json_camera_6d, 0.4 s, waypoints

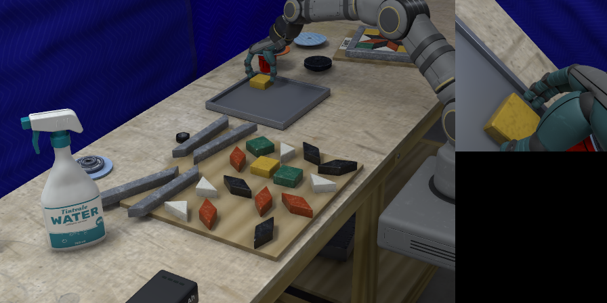R 88 -198 1909, 3 88 48, -82 -25 52, 52, tips 13 6 105, 20 71 106, 5 71 105. Base. Camera 802, -4 -87 -49
{"arm": {"position": [0.088, -0.198, 1.909], "rotation": [-0.578, 0.407, -0.707, -0.815, -0.251, 0.522], "gripper": 0.052, "thumb": [0.013, 0.006, 0.105], "index": [0.020, 0.071, 0.106], "middle": [0.005, 0.071, 0.105]}, "base": [0.000, 0.000, 0.000]}

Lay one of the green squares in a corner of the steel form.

{"arm": {"position": [0.074, -0.204, 1.853], "rotation": [-0.680, 0.371, -0.633, -0.733, -0.308, 0.607], "gripper": 0.054, "thumb": [0.013, 0.005, 0.105], "index": [0.020, 0.073, 0.106], "middle": [0.005, 0.073, 0.105]}, "base": [0.000, 0.000, 0.000]}
